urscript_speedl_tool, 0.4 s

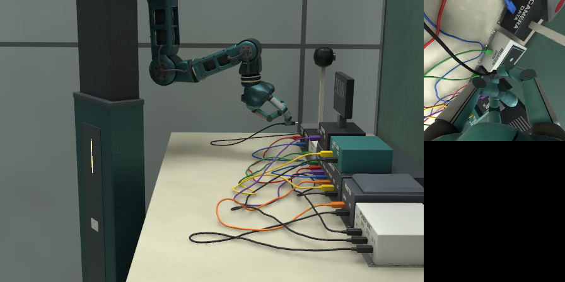R 222 360 1770, 71 71 0, 71 -71 -2, 20, tips 0 29 103, 12 7 150, -11 6 150. Base. Camera 480, 0 23 97, 100 -1 0

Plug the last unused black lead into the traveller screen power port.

speedl(in_tool([-0.257, 0.052, -0.014, 0.04, 0.06, -0.06]), a=5)
rq_move(245)
set_thumb([0.000, 0.000, 0.000])
set_index([0.000, 0.000, 0.000])
set_middle([0.000, 0.000, 0.000])
set_base([0.000, 0.000, 0.000])
